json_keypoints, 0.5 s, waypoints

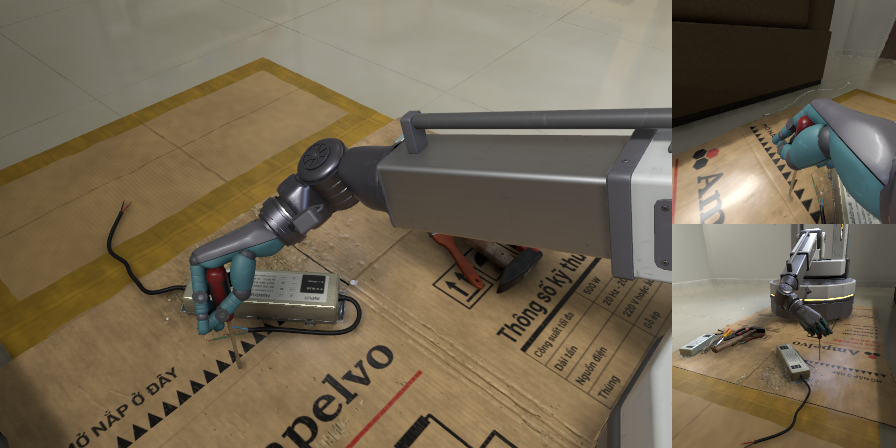R 699 259 133, -29 57 -77, 80 59 13, 0, tips 16 52 117, 26 55 121, 5 42 120, -8 29 63, -18 31 57. Camera 325 434 655, 51 -53 -68, -72 -69 0
{"arm": {"points": [734.3, 191.6, 225.6, 690.9, 253.5, 131.9, 706.9, 265.3, 134.4], "thumb": [16.5, 52.1, 117.4], "index": [25.7, 54.9, 121.2], "middle": [5.2, 41.9, 119.9], "ring": [-8.3, 29.1, 63.0], "little": [-18.0, 30.9, 57.4]}}

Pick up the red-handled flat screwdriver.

{"arm": {"points": [734.2, 191.6, 225.4, 690.9, 253.5, 131.7, 706.8, 265.3, 134.2], "thumb": [14.8, 41.4, 121.1], "index": [26.1, 59.4, 121.8], "middle": [6.2, 47.0, 122.5], "ring": [-7.8, 28.9, 63.3], "little": [-16.9, 31.0, 59.1]}}
